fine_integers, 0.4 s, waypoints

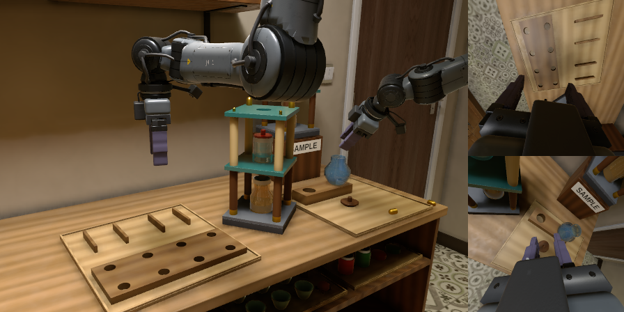R 372 -241 1036, 64 2 -76, 58 -67 47, 32. L 387 333 1073, 0 0 -100, 96 -28 0, 85. Base. Camera -375 615 1292, 82 -51 -27, -53 -85 1
37162,-24126,103647,24880,11224,9219,3200,38659,33299,107350,-25089,-18836,10,8487,0,0,0

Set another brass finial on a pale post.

32931,-29836,95956,24261,14993,2839,3200,38680,33322,107336,-25087,-18835,10,8487,-1,-3,-1
